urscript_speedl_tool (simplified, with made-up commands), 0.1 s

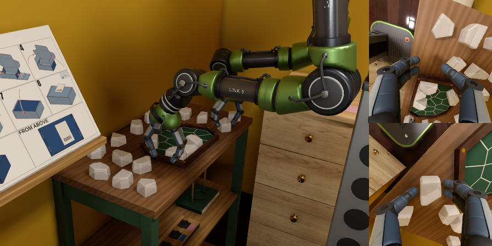R 175 610 1353, -14 99 -6, -90 -16 -40, 49, tips 0 -33 145, 12 33 146, -12 33 147. L -35 555 995, 0 100 0, -95 0 31, 42, tips 0 30 146, 12 -29 147, -12 -29 147. Base. Camera 641, 2 42 91, 100 -4 0

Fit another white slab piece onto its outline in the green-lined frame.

right: speedl(in_tool([0.002, 0.001, 0.005, 0.00, 0.00, 0.00]), a=5)
right: rq_move(156)
right: set_thumb([0.000, 0.000, 0.000])
right: set_index([0.000, 0.000, 0.000])
right: set_middle([0.000, 0.000, 0.000])
left: speedl(in_tool([0.000, 0.000, 0.000, 0.00, 0.00, 0.00]), a=5)
left: rq_move(170)
left: set_thumb([0.000, 0.000, 0.000])
left: set_index([0.000, 0.000, 0.000])
left: set_middle([0.000, 0.000, 0.000])
set_base([0.000, 0.000, 0.00])
